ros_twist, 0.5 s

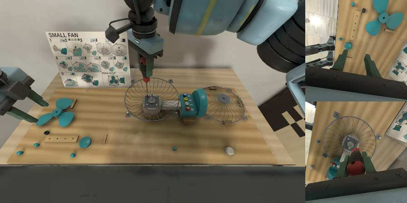R 518 25 262, -1 2 -100, 78 63 1, 32. L 370 353 226, -1 0 -100, 100 -1 -1, 46. Base. Head 0 55. Camera 202 0 515, 58 0 -82, 0 -100 0

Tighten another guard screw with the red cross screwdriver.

right_twist: {linear: {x: -0.001, y: -0.003, z: 0.001}, angular: {x: -0.01, y: -0.02, z: 2.12}}
right_gripper: {position: 0.000}
left_twist: {linear: {x: 0.000, y: 0.000, z: 0.000}, angular: {x: 0.00, y: 0.00, z: 0.00}}
left_gripper: {position: 0.046}
cmd_vel: {linear: {x: 0.000, y: 0.000}, angular: {z: 0.000}}
head: {pan: 0.00, tilt: 0.00}
